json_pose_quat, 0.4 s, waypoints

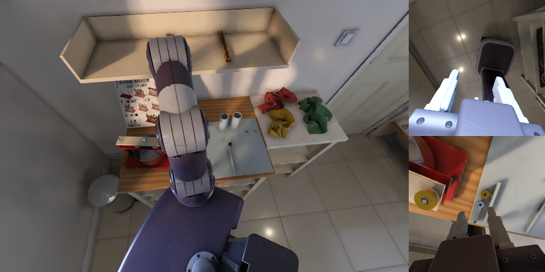R 218 -406 190, 0 0 -100, -56 -83 0, 36. L 260 249 293, 0 0 -100, 0 -100 0, 60. Base. Head -67 58. Camera -32 -64 901, 21 -49 -85, -92 -40 0
{"right": {"position": [0.218, -0.406, 0.190], "rotation": [0.000, -0.956, 0.294, -0.001], "gripper": 0.036}, "left": {"position": [0.260, 0.249, 0.293], "rotation": [0.001, 1.000, 0.000, -0.001], "gripper": 0.060}, "base": [0.000, 0.000, 0.000], "head": [-1.161, 1.013]}

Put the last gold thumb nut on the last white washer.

{"right": {"position": [0.193, -0.415, 0.065], "rotation": [0.001, -0.997, 0.072, -0.001]}, "left": {"rotation": [0.000, 1.000, 0.000, -0.001]}, "head": [-1.159, 1.012]}
